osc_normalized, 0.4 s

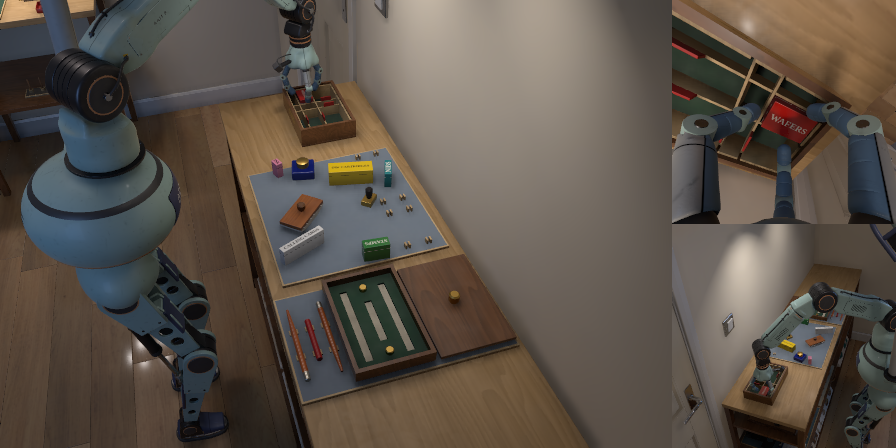R 503 357 61, 1 1 -100, 1 100 1, 58, tips 0 -37 146, 32 18 146, -32 19 146. Base. Camera 182 -1165 952, 19 72 -67, 96 -28 -3

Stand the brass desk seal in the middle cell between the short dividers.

[0.001, 0.000, 0.076, 0.000, 0.000, 0.000, 0.18, 0.000, 0.000, 0.000, 0.000, 0.000, 0.000, 0.000, 0.000, 0.000, 0.000, 0.000, 0.000]
